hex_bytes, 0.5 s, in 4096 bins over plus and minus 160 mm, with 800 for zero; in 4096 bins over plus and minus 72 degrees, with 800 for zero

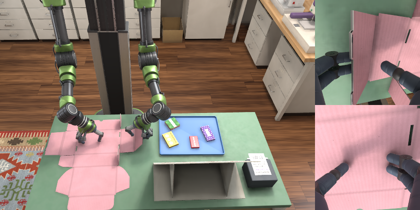R -344 1105 754, -1 100 -1, -100 -1 -4, 67, tips 0 -43 141, 12 41 142, -12 41 143. L -95 1085 767, -25 97 -1, -97 -25 -5, 43, tips 0 30 129, 12 -30 130, -12 -29 130. Base. Camera 1971, 1 74 68, 100 -1 0

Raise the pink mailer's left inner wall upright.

8008008008008008006B580080D7FD8008008008008008007FEA2A7AF75C7FE7FCA9A800800800800800800800800800800800800
